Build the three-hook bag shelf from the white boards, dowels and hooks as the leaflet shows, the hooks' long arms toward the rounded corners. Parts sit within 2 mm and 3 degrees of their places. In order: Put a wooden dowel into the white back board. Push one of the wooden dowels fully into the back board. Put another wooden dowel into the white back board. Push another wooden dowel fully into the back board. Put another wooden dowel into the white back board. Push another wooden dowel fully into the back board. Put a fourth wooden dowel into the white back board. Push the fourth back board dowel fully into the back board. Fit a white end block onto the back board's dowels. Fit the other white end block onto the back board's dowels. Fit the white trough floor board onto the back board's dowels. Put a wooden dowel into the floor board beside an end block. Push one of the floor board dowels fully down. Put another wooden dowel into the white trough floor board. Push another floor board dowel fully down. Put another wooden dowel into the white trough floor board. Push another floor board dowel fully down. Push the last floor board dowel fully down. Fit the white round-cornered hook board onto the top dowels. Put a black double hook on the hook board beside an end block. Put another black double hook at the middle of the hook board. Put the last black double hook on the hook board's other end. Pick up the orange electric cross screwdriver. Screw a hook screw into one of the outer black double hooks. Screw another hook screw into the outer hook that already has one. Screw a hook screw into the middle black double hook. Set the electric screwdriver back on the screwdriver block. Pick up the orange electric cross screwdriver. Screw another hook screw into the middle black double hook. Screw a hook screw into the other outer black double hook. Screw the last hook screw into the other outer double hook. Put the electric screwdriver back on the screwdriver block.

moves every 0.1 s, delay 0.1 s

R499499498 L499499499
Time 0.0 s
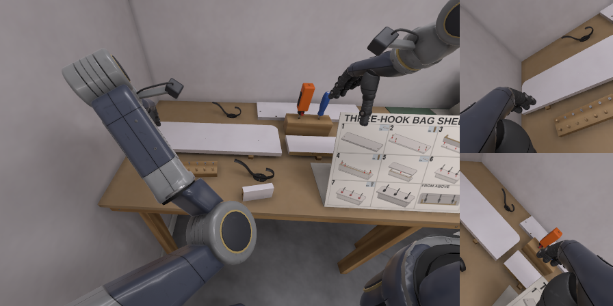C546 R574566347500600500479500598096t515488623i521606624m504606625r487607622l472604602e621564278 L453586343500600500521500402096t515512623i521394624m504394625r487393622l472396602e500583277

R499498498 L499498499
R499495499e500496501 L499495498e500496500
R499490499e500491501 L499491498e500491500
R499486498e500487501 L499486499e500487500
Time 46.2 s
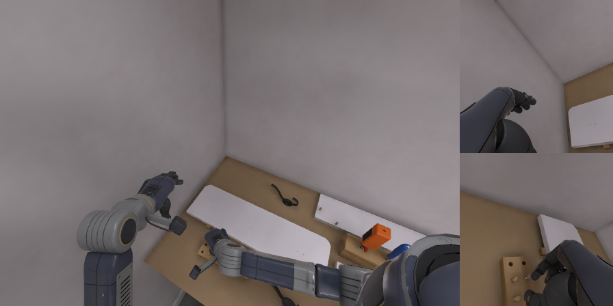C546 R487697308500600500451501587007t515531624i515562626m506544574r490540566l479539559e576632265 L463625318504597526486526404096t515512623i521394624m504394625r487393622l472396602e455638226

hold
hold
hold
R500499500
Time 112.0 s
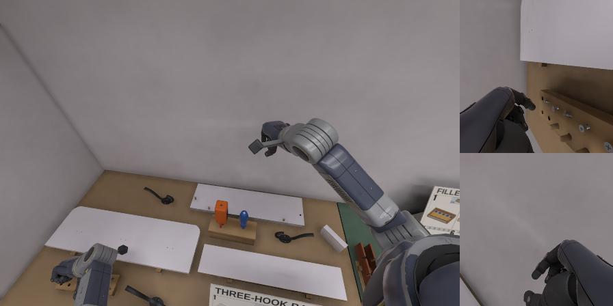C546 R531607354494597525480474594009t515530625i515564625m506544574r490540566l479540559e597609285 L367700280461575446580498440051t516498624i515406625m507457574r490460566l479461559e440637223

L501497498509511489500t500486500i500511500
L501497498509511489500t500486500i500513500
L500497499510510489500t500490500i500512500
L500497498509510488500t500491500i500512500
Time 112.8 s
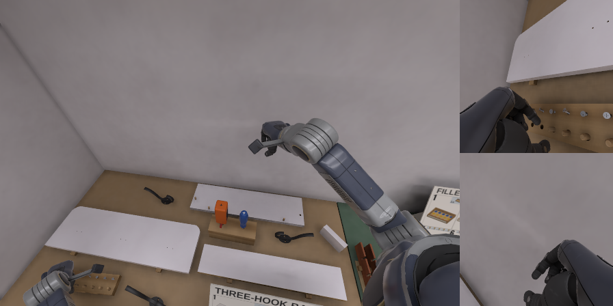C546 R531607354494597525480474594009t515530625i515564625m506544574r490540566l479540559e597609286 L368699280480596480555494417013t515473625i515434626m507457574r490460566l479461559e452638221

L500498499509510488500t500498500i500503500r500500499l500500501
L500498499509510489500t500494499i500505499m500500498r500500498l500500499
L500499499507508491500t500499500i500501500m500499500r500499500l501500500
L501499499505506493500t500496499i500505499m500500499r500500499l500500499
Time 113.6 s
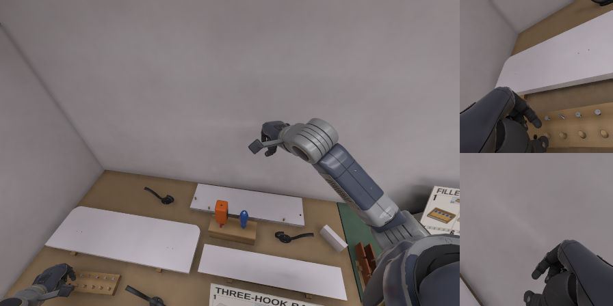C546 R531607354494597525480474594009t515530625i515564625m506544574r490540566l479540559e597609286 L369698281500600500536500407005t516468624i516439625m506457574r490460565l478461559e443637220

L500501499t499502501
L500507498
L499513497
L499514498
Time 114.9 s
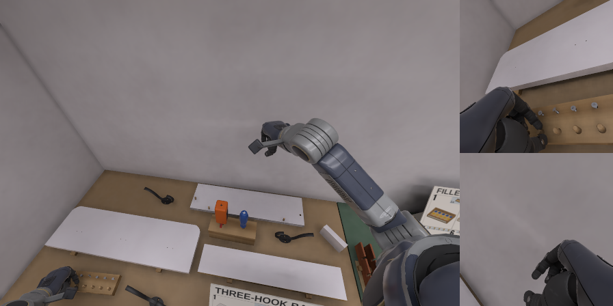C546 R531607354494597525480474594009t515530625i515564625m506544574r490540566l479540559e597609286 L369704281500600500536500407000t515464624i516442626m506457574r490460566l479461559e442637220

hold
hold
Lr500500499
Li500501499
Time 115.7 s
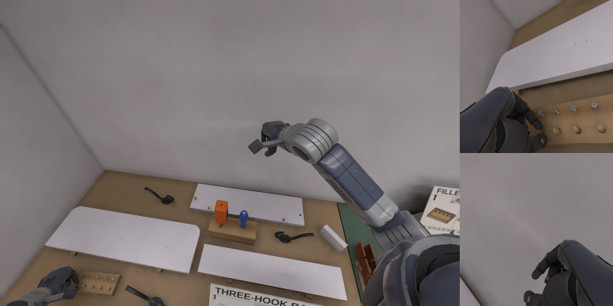C546 R531607354494597525480474594009t515530625i515564625m506544574r490540566l479540559e597609286 L369704281500600500536500407000t515464625i516443625m506457575r490460566l479461560e442637220

Lt501496499m500500497r500500497
Lm500500497l500500497
Lt500497500i500503499m500500497
Lm500500497r500499498l500499498
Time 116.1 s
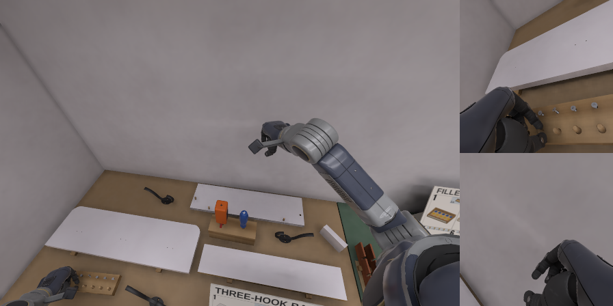C546 R531607354494597525480474594009t515530625i515564625m506544574r490540566l479540559e597609286 L369704281500600500536500407000t515463624i517443625m506456572r490460564l479461558e442637220

hold
hold
hold
hold
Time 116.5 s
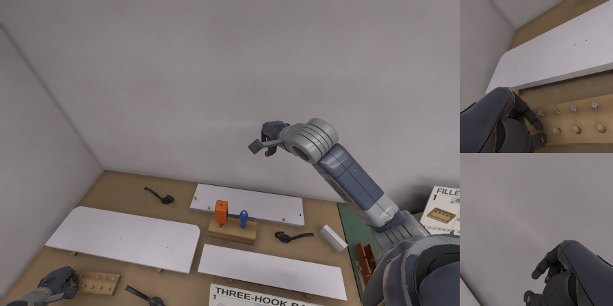C546 R531607354494597525480474594009t515530625i515564625m506544574r490540566l479540559e597609286 L369704281500600500536500407000t515463625i516443625m506456570r490459562l479460556e442637220

hold
L500494499
L500489499
L501487499
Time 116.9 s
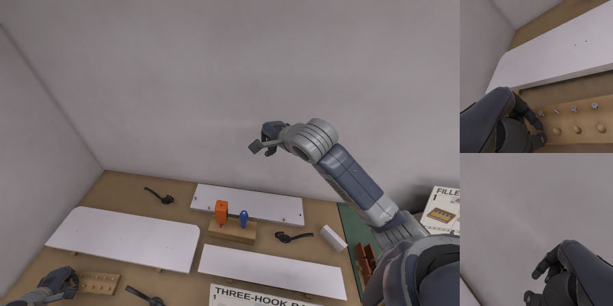C546 R531607354494597525480474594009t515530625i515564625m506544574r490540566l479540559e597609286 L369704281500600500536500407000t515463625i516443625m506456570r490459562l479460556e442637220

L501486499
L500482499
L501477500
L505472504
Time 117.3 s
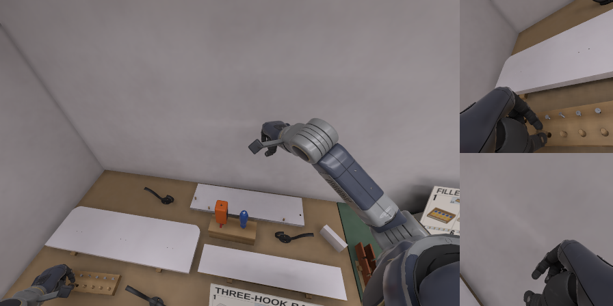C546 R531607354494597525480474594009t515530625i515564625m506544574r490540566l479540559e597609286 L369697281500600500536500407000t515463625i516443625m506456570r490459562l479460556e443637220

L509468509
L516464518
L521462525e500500498
L524461527e496499498
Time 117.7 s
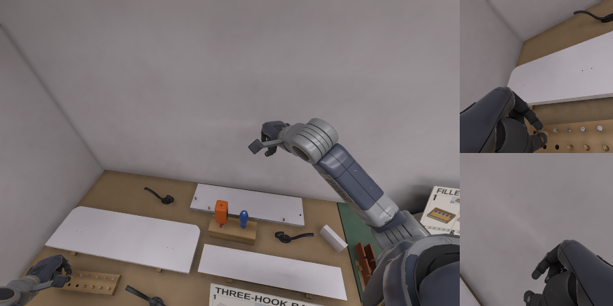C546 R531607354494597525480474594009t515530625i515564625m506544574r490540566l479540559e597609286 L373683285500600500536500407000t515463625i516443625m506456570r490459562l479460556e445638221

L524460527e492499499
L524460528e486499500
L523461527e480498502
L523461527e474496504
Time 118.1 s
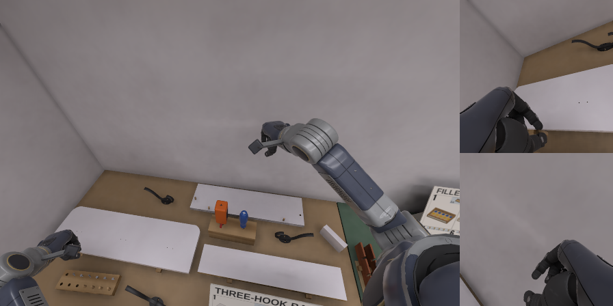C546 R531608354494597525480474594009t515530625i515564625m506544574r490540566l479540559e597609286 L383666298500600500536500407000t515463625i516443625m506456570r490459562l479460556e442637220

L523461527e469494507
L522464525501499500500e468493511
L520468522e471492513
L514476515
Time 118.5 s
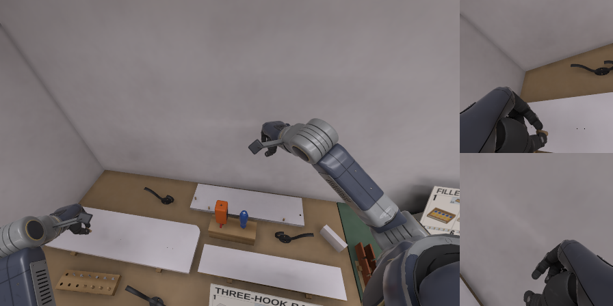C546 R531607354494597525480474594009t515530625i515564625m506544574r490540566l479540559e597609286 L393650310500600500537500407000t515463625i516443625m506456570r490459562l479460556e430635223

L508485509
L504493503
hold
L500500499
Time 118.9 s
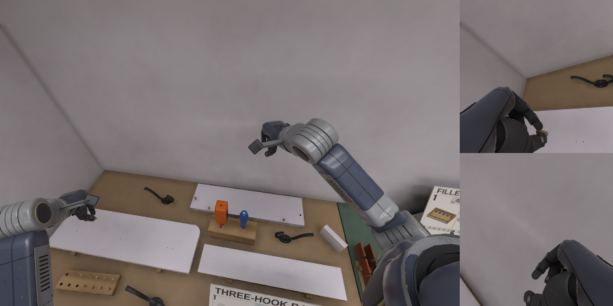C546 R531607354494597525480474594009t515530625i515564625m506544574r490540566l479540559e597609285 L397642315500600500537500407000t515463625i516443625m506456570r490459562l479460556e423633227

L500500499
hold
B500500495
B500500487
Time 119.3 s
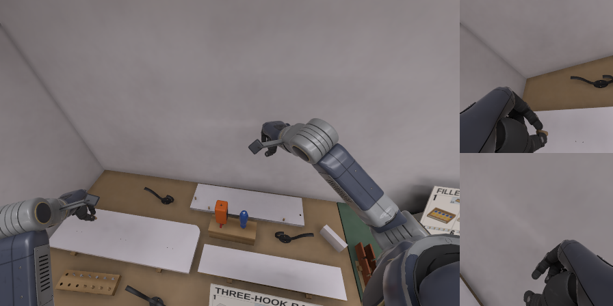C546 R531607354494597525480474594009t515530625i515564625m506544574r490540566l479540559e597609286 L397642315500600501537500407000t515463625i516443625m506456570r490459562l479460556e423633227

B500500478
B500500469
B500500460
B500499452
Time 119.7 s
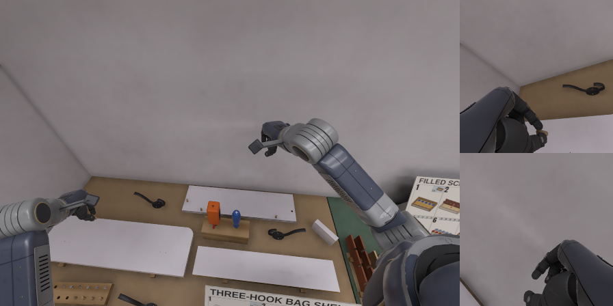C546 R531607354495597525480474594009t515530625i515564625m506544574r490540566l479540559e596609287 L397642315500600501537501407000t515463625i516443625m506456570r490459562l479460556e423633226

B500499445
B500500439
B499500433
B499499428
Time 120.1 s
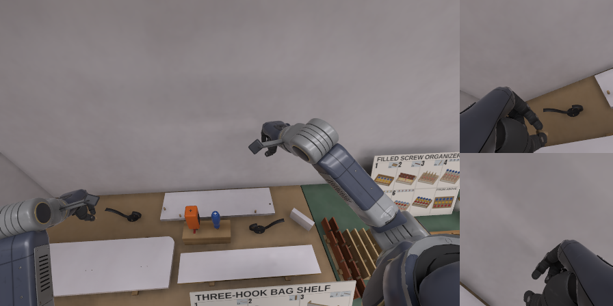C546 R531607354494597525480474594009t515530625i515564625m506544574r490540566l479540559e595609288 L397642315500600500537500407000t515463625i516443625m506456570r490459562l479460556e423633224

B500499424
B500500422
B500500420
B500500419
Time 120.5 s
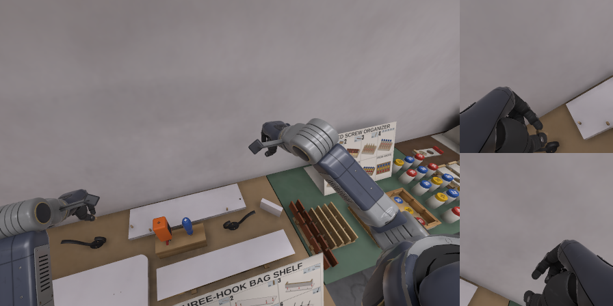C546 R531607354494597525480474594009t515530625i515564625m506544574r490540566l479540559e595609288 L397642315500600500537500407000t515463625i516443625m506456570r490459562l479460556e423633224

B500499420
B499499422
B499500424
B500500427
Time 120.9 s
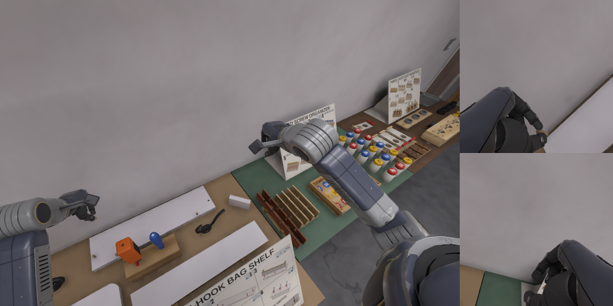C546 R531607353494597525480474594009t515530625i515564625m506544574r490540566l479540559e595609288 L397642315500600500537500407000t515463625i516443625m506456570r490459562l479460556e423633224

B500499432
B500499438
B500500445
B500500452
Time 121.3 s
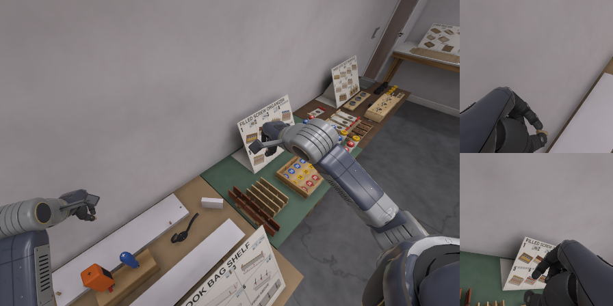C546 R531607354494597525480474594009t515530625i515564625m506544574r490540566l479540559e595609287 L397642315500600500537500407000t515463625i516443625m506456570r490459562l479460556e423633225

B500500460
B500500468
B500500477
B500500486
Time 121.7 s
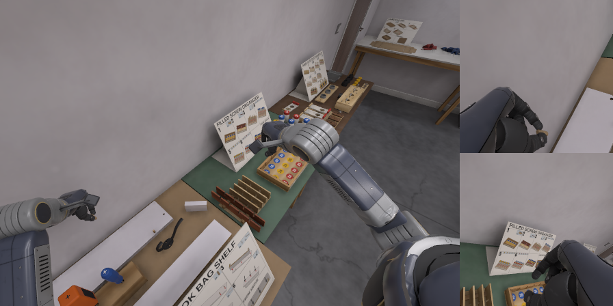C546 R531607354494597525480474594009t515530625i515564625m506544574r490540566l479540559e596609286 L397642315500600500537500407000t515463625i516443625m506456570r490459562l479460556e423633226

hold
hold
L501500500 B500500500
L508499508
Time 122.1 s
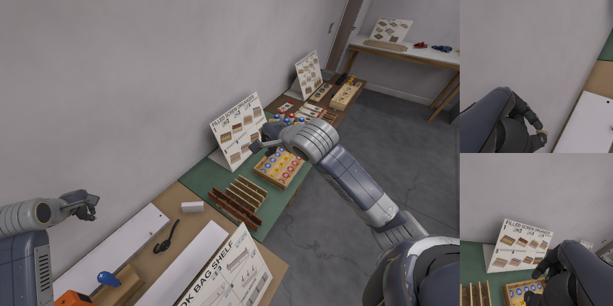C546 R531607354494597525480474594009t515530625i515564625m506544574r490540566l479540559e597609285 L397642315500600500537500407000t515463625i516443625m506456570r490459562l479460556e423633227

L516499517
L524499527
L530500534
L533502536
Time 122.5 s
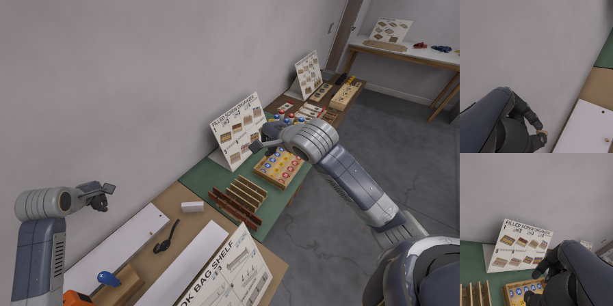C546 R531607354494597525480474594009t515530625i515564625m506544574r490540566l479540559e597609286 L405642325500600500537500407000t515463625i516443625m506456570r490459562l479460556e420631232

L531506534
L524521527
L517537518e507502504
L512546511e509505497
